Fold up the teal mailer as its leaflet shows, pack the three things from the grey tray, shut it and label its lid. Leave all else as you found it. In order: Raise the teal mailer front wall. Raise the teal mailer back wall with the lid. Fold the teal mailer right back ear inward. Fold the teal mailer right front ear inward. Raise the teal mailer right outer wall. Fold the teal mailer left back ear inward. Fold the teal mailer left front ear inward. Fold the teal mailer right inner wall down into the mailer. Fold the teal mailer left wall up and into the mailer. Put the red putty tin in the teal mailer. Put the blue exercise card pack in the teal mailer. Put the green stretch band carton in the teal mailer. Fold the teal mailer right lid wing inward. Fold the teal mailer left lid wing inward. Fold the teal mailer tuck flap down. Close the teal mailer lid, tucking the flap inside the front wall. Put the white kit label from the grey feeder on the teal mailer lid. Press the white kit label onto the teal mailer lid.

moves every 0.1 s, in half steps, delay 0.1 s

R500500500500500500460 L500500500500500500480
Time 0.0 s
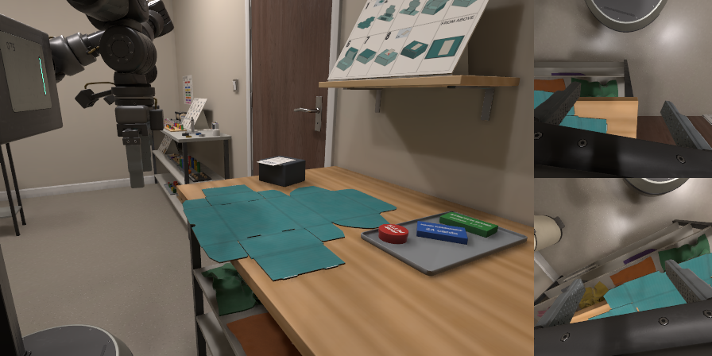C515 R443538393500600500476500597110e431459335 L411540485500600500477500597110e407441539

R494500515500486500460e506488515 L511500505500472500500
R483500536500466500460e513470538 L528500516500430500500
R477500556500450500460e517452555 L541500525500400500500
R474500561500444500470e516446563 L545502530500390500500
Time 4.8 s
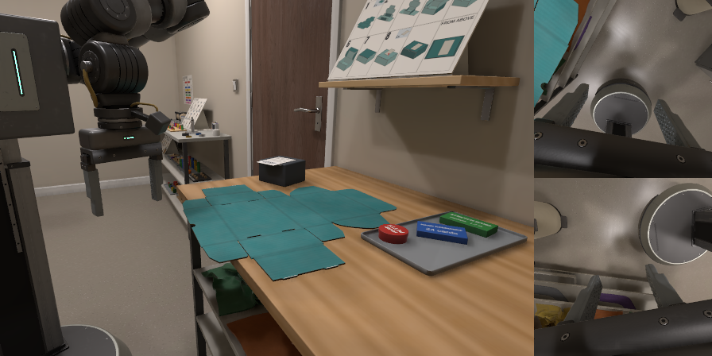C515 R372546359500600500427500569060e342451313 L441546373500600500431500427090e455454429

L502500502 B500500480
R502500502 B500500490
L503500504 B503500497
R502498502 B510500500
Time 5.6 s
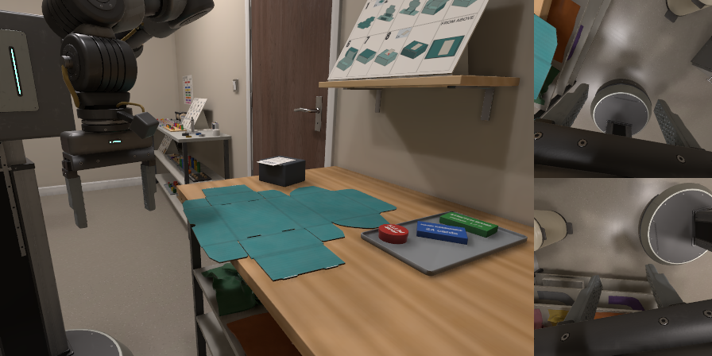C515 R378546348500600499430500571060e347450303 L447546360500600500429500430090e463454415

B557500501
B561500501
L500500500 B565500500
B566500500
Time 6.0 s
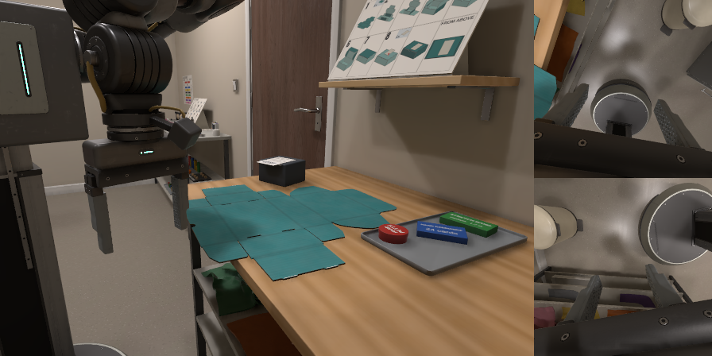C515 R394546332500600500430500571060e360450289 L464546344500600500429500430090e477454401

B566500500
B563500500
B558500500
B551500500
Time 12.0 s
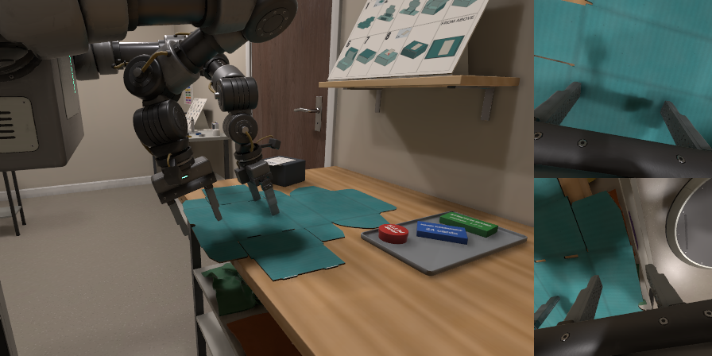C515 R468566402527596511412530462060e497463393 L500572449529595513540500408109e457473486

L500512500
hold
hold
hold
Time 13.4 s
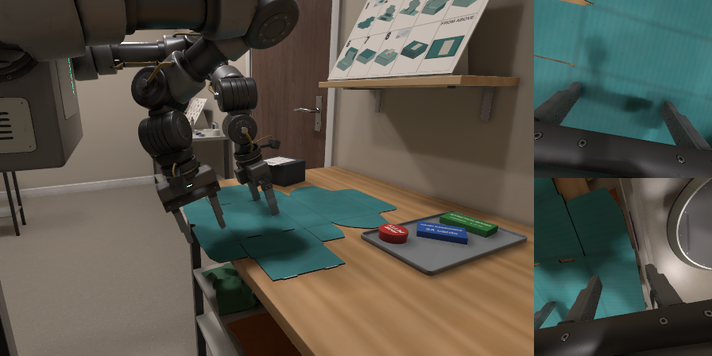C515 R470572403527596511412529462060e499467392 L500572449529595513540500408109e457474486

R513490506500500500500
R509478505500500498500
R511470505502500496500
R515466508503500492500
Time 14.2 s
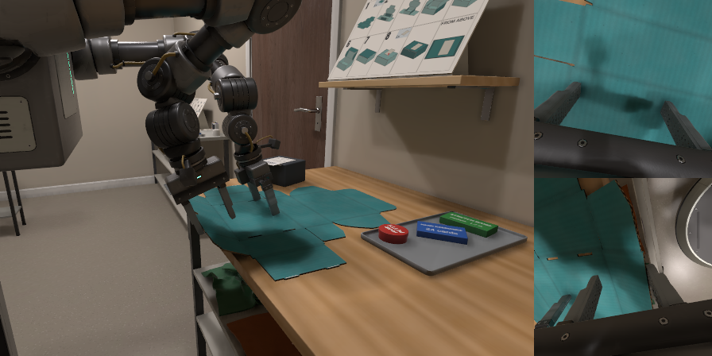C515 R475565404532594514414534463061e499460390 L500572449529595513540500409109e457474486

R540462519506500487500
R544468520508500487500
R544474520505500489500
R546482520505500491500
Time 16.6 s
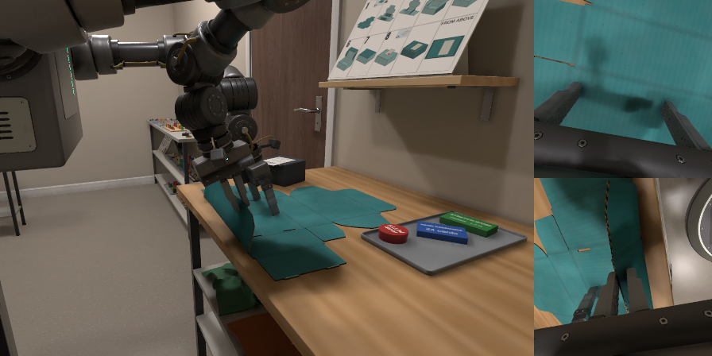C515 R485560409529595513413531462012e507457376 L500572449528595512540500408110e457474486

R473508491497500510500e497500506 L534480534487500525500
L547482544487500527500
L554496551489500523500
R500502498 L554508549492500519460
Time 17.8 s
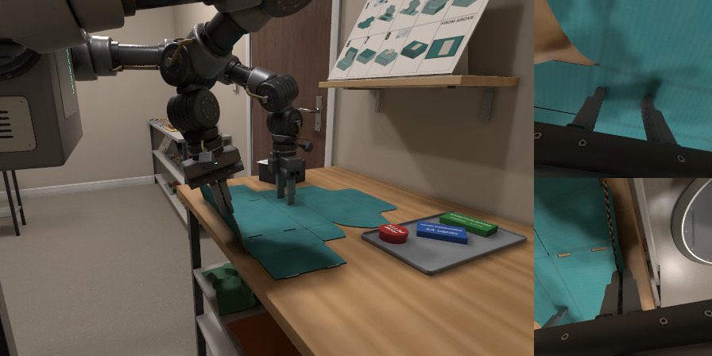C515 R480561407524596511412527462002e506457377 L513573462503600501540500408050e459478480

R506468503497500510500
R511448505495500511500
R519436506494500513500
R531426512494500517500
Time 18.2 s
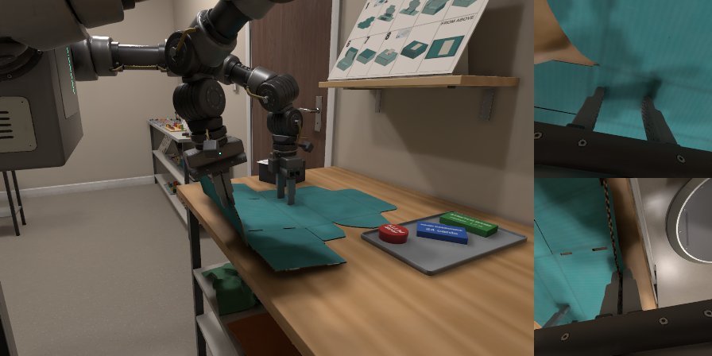C515 R481553408518598508410520461002e507449369 L513573462502600501539500408050e459478480

R542420517492502519500
R556418523492502519500
R567420529492502519500e490456465
R580428534492502519500e488466486
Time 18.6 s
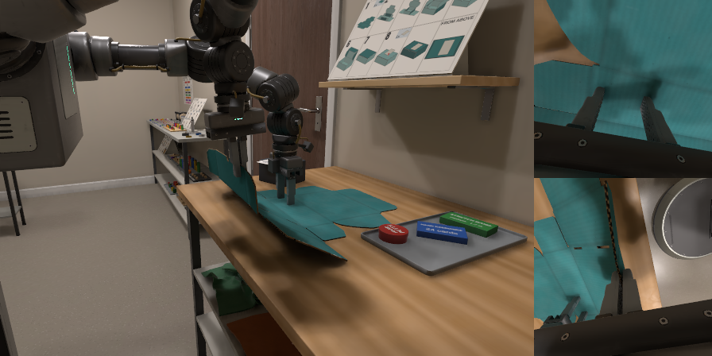C515 R488539411506600503409506460002e508442359 L513573462502600501540500408050e459478480

R588438537492502519500e485476510
R590454537492502517500e484488534
R578468534495502511500e483494542
R521496509500502500500e497498506
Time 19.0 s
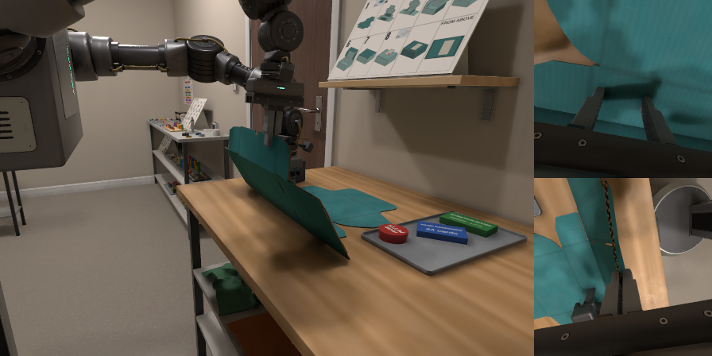C515 R507525418489599495409488460002e504437363 L513573462502600501540500408050e459478480

R460520481506502487500 L498516500
R437534472508502483500 L494494497
R445538475506500485500 L486466496500502500516
R452536480505500489500 L464436500e480438544
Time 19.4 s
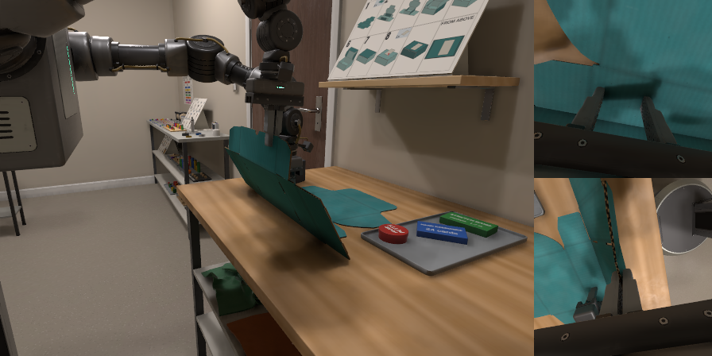C515 R501528416495600498408495460002e505437358 L513572462502600501540500408050e459477481

R450536482505500489500 L439424503498496500500e470432563
R450538480505500489500 L429440505487472504500e462458578
R456546482505500489500 L434464510479446509500
R462552485505500489500 L438484514472430513500
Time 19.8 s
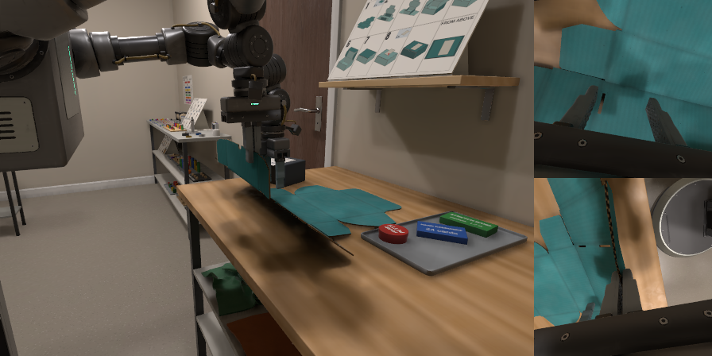C515 R491536411505600502408506461002e507441359 L501559462501600496551496414066e451466497

R464556485505500489500 L439494517470428512500
R462572483506498485500e500540552 L435500520470428512500
R462584485508498481500e493556574 L433504520470430512500
R471580488506500483500e493562572 L433512520470430512500
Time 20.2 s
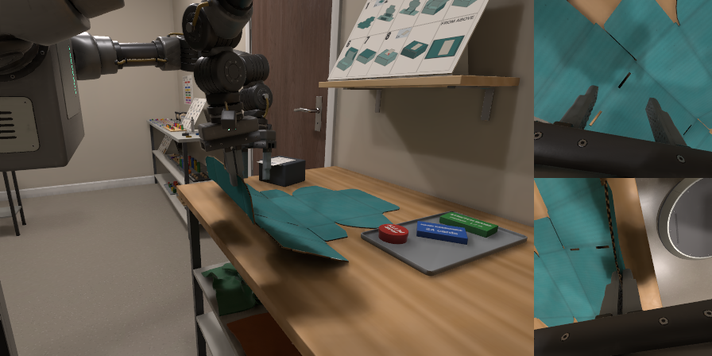C515 R483550408516599507409517461002e507450369 L489558466500597477586488451066e438474518

R483566494506500487540e493556560 L437520520470428512500
R494538497503500492540 L441528519470428512500
R498514498500500498540 L445532517470430512500
R500500498500500500538 L451538518472430511500
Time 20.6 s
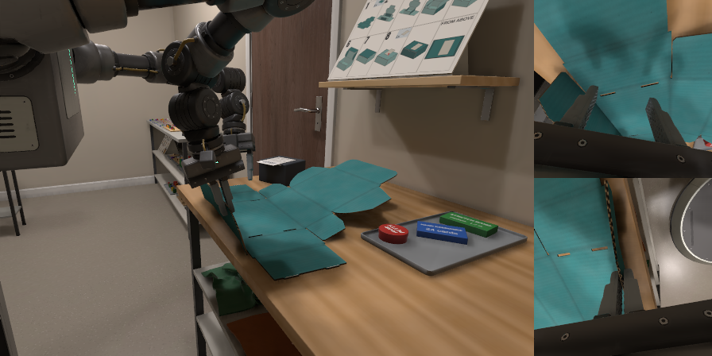C515 R480561407524596511411526462019e506457377 L476562470509591459600491502066e418486534

R498494498 L458542517474434511500e406554543
R496466498 L475540509483458508500
R498436498500496498540 L490532503492484503500
R522424503504474486540 L500526498
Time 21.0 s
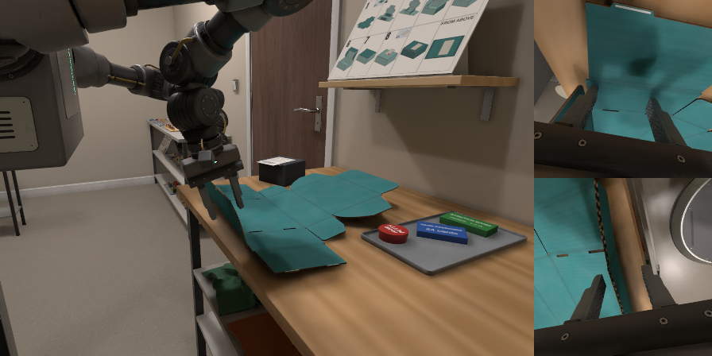C515 R480559407524596511411526462050e506455376 L469569473520585452592500539066e406494539

R549434508507452475540 L500522498
R578442518510440469531 L500518500
R598448526510438467500
R615454534512440467500e543522362
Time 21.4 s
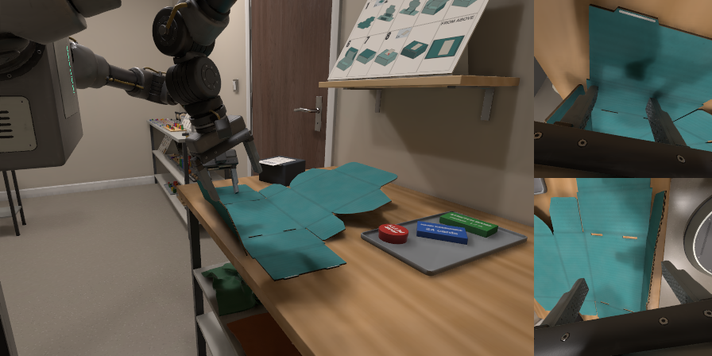C515 R491543409534590526435543438110e509445360 L469572473522584451592500540066e405496539

R620462539512442469500e541546352
R628468542510444469500e535564351
R628476542510446471500e522574370
R629482546512448471500e513574395
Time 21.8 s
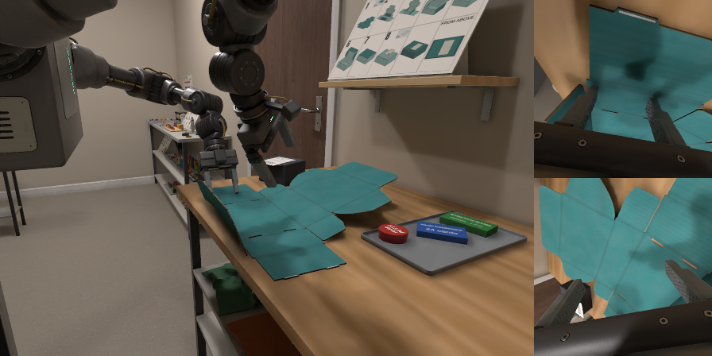C515 R515535417538580547475557422110e516456332 L469572473521584451592500540066e404496539

R631488551511448473500
R629496552512448471500
R628504554512448471500
R624514558512446471500e508550519
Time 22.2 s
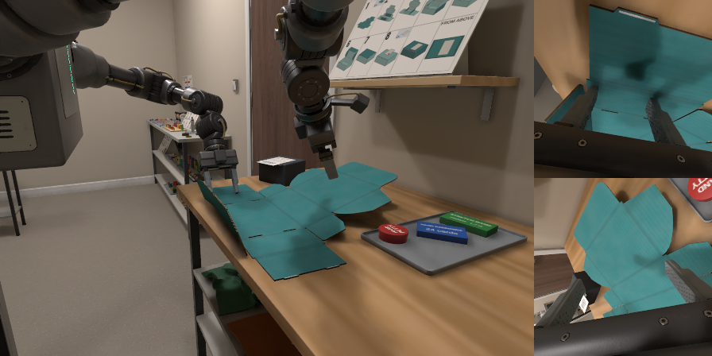C515 R538533426532571563511563423110e517466322 L469572473521584451592500540066e405496539

R619524563512444471500e508546547
R603536563512444471500e509552576
R589544560512448471500e505560591
R563538546511460477500e500550583
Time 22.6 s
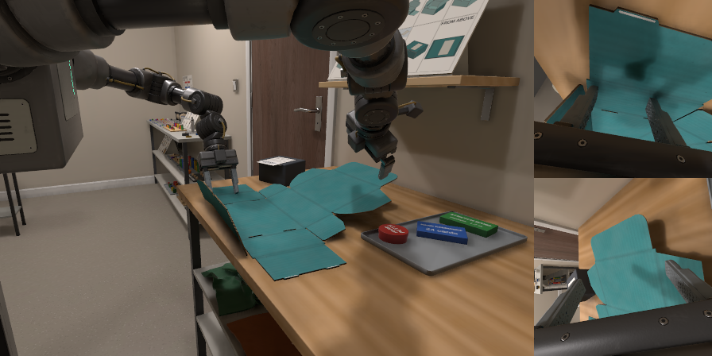C515 R564538438516559579555561443110e519479336 L469572473521584451592500540066e405496540

R529522524505480489500e498528546
R509506509
hold
hold
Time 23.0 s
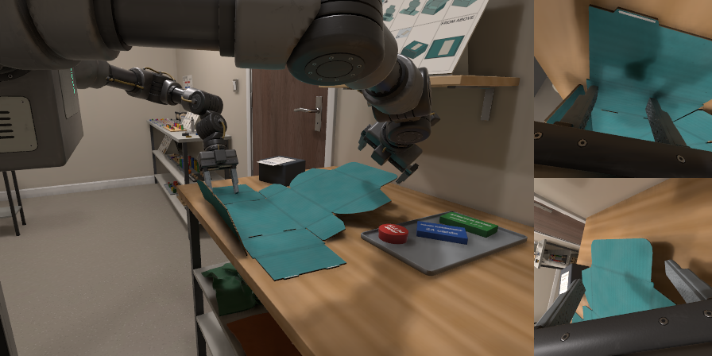C515 R570542442510556583567558453110e518483342 L469572473522584451592500540066e405496539

hold
hold
R501504504
R501506504
hold
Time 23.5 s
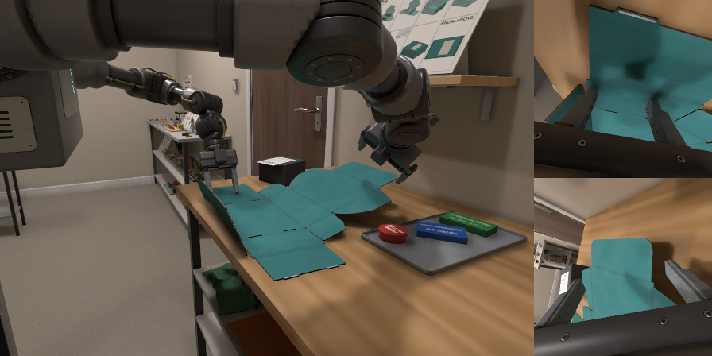C515 R569542443510556583567558453110e518483342 L469572473521584451592500540066e405496539

hold
hold
R504528517499502496500
R508556531497504492500
R509574541495506489500
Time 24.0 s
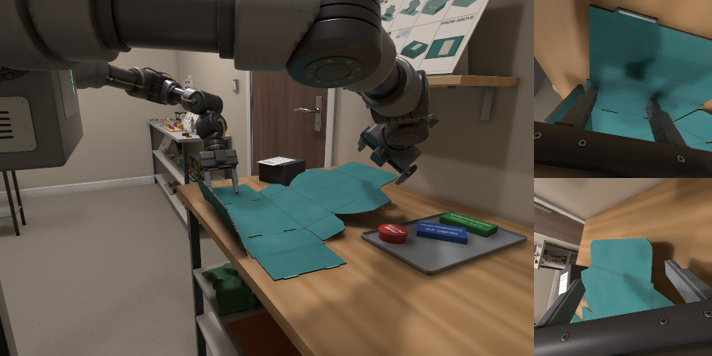C515 R570544444511556582567557453110e518484343 L469572473521584451592500540066e405496539

R507566541497508490500
R494540546
R484504546
R476458531500498502500
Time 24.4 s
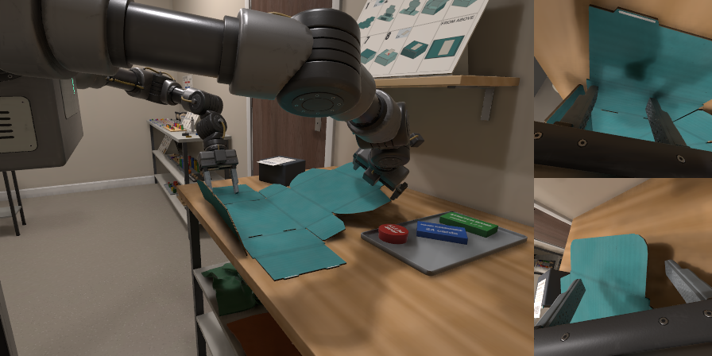C515 R569556453517556581569552449110e516492354 L469572473521584451592500540066e404496539

R475420505501496506500
R470394482504494515500
R461386475505490521500
R451390472507488523500
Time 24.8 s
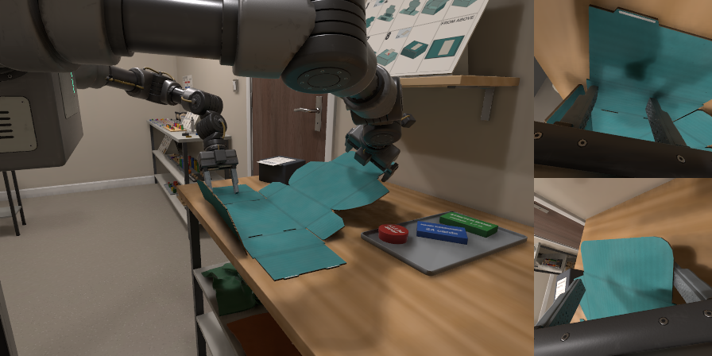C515 R564542454513556582567556451110e518483349 L469572473522584450592500540066e404496539

R443394469509486523500
R436404464509488523500e499450429
R430410461507488523500
R422422460505490523500
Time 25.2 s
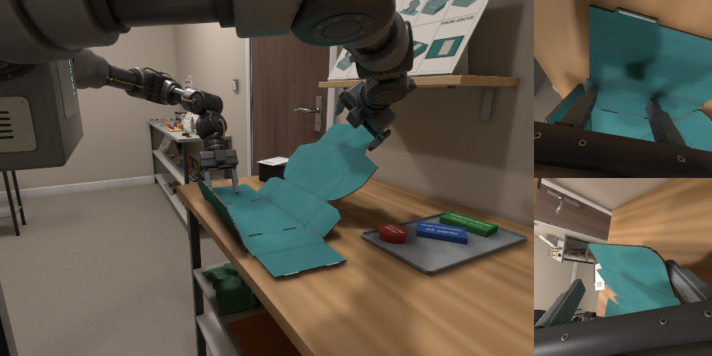C515 R553520448498552586561568460110e518472335 L469572473521584450592500540066e404496539

R416430459503492523500
R412444461497496522500
R410452461493498521500
R404464460491498521500
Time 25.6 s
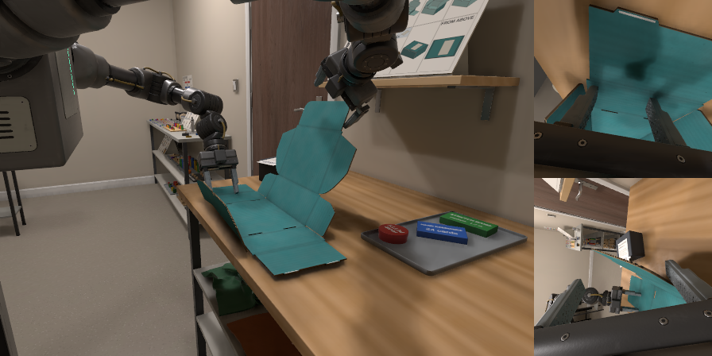C515 R533504438486549586550578463110e516464318 L469572473521584451592500540066e404496539

R402476460492498519500e484478448
R397488457492498517500e482478449
R396500459490500515500e485488458
R396516459488500513500e488496466
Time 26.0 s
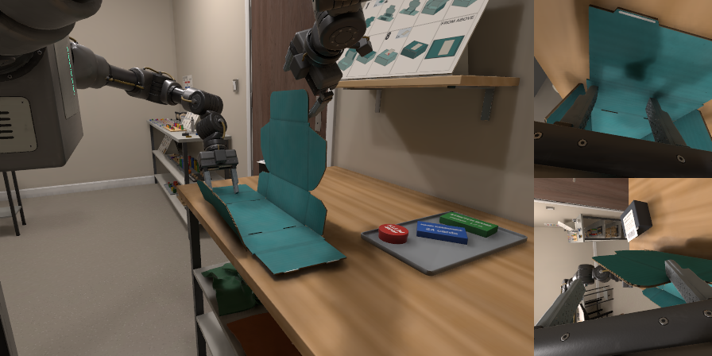C515 R515499431481551584542582460110e513461310 L469572473521584451592500539066e405496540

R400528461487500510500e491498473
R408540464487500508500e492496483
R411548469487500508500e497502492
R417558472485500508500
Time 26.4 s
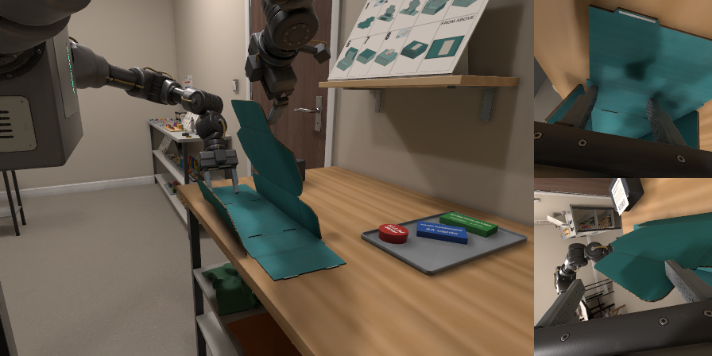C515 R494504422478557579535581452110e511460304 L469572473521584451592500539066e405496539

R423566472485500508500
R436564476489500507500
R456552484491500505500
R504502502500500500500
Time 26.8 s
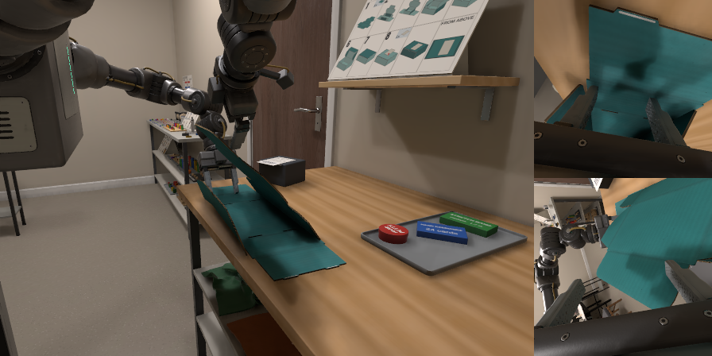C515 R478516416475562574531578445109e512463305 L469572473521584450592500539066e405496539

R552452521506498497500
R583428530513498494500e490474487
R590432535513498494500
R598442538515500492500
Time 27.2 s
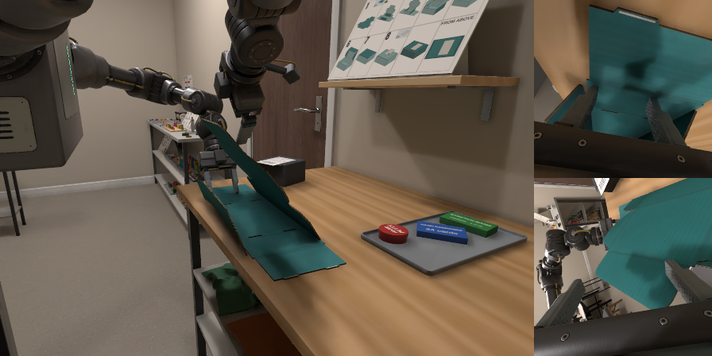C515 R487508420476560577534579449109e511460304 L469572473521584451592500539066e405496539

R602452541515498492500
R606468541513498494500
R606480535513498494500e509504525
R606494503511500491500
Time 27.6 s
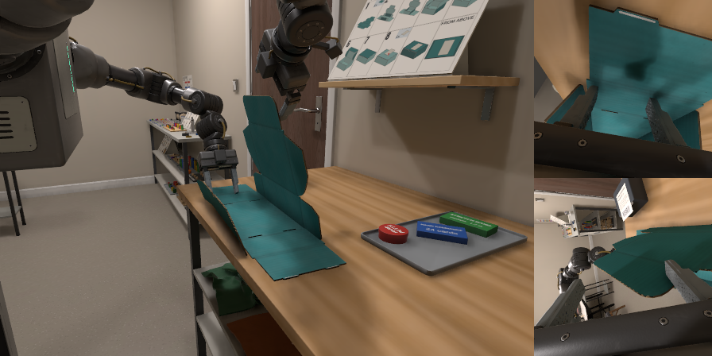C515 R508499427478553582539582457110e512461308 L469572473521584451592500539066e405496539

R597502468507502491500
R561504463503502494500
R526502483
hold
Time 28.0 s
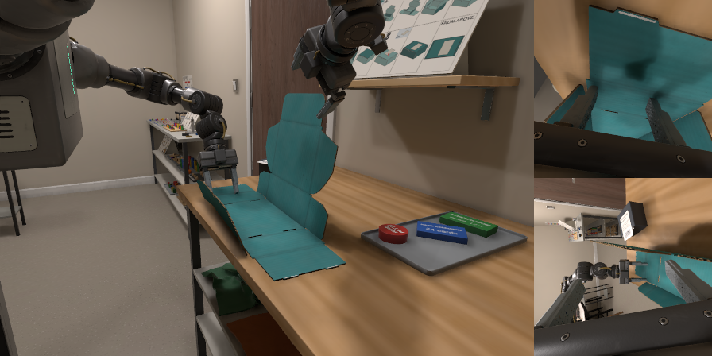C515 R523499423480550584542582461110e512462305 L469572473521584451592500539066e404496539

hold
hold
hold
R506508497498502502460 L502512496504500502460
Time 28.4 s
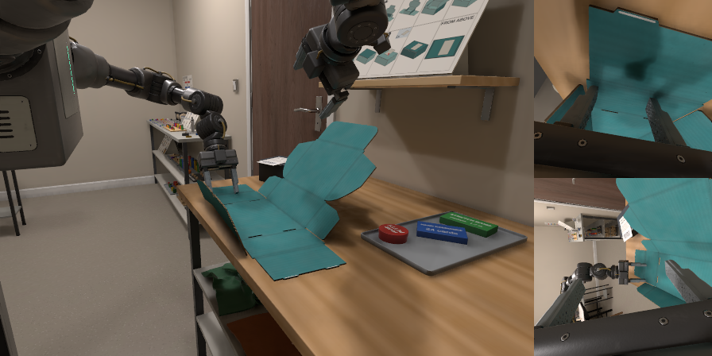C515 R523499423481551584543581461110e512462305 L469572473521584450592500539066e405496539

R527542475492514515460 L512488483513500506460
R551582450484528530460 L525464463523500511460
R563606431477538541460 L543454443527500511460
R561608429474542547460e498530484 L551464430527500511462
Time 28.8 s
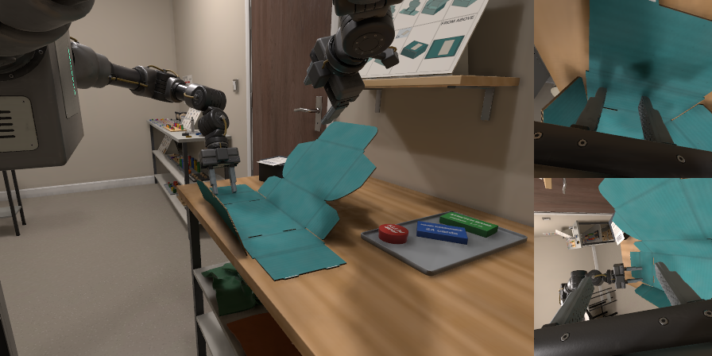C515 R530510417484555582525583450070e511468301 L472567468517590459592500540030e418490533

R552604440472544549460e500526496 L554484426525500509500e622460408
R546600455472546549460e505524505 L553500428523500509500
R538592466472546549466 L548522435527500511500
R534586472470548549500 L541538443529500514500
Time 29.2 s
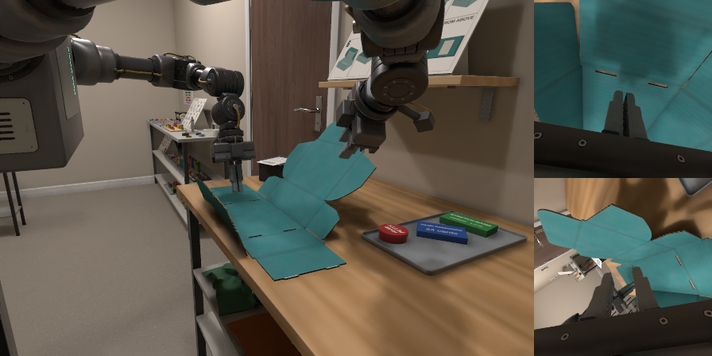C515 R540531405488565575479572434012e512473302 L483565453511596475592500540000e442484513

R525580477470548551500 L525538463521500509500
R518572486471546551500 L508530487
R510564499472546549500 L500528502
R505558509470546549500 L498526504
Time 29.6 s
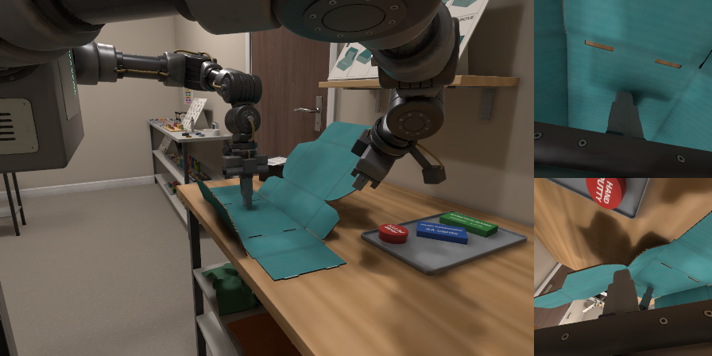C515 R545546401486574566439547436000e514477307 L488571446505599488592500540000e449486502

R503556510470546551500 L500520502
R502560514472544547500
R494580535482530532500
R480590548490514515500
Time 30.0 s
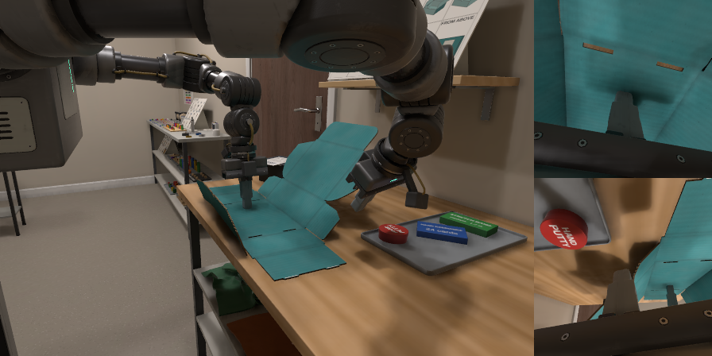C515 R546557403479580556411508455000e517482320 L488573447506599488592499540000e449487502

R464558530
R454510500499500496500e496502465
R448482479499500494500e493486441
R444480477497500494500e491486442
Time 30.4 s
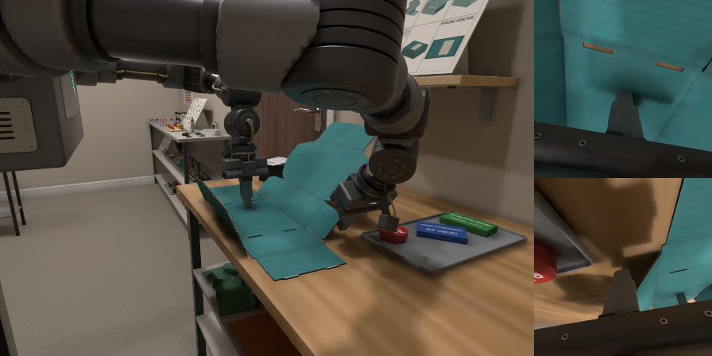C515 R538567408478581554408502460000e517488321 L488573447506599487592500540000e449486502

R441490485495500489500e490490450
R442492495494500481500e494488465
R442484513493500477500
R442478531491500475500
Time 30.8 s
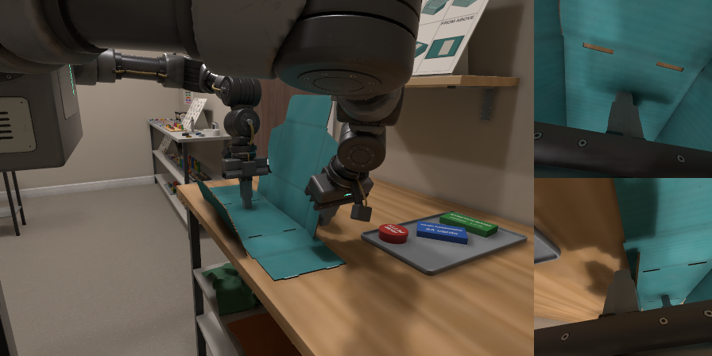C515 R526564404487585551408509461000e516485313 L488573447506599488592499540000e449486502

R447478552485502474500
R456486561481504471500
R470496565479506471500
R482506564479508471500
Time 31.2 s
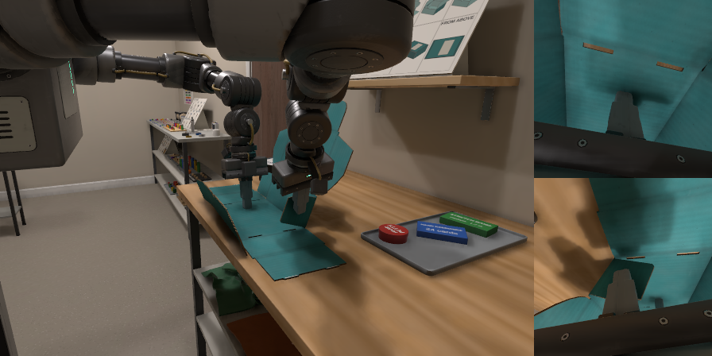C515 R516560414506591541411523462000e518480329 L488573447506599488592499540000e449486502

R496516564479508473500
R507522559481508475500e488486631
R514524548484508480500e484492609
R520526537488506482500
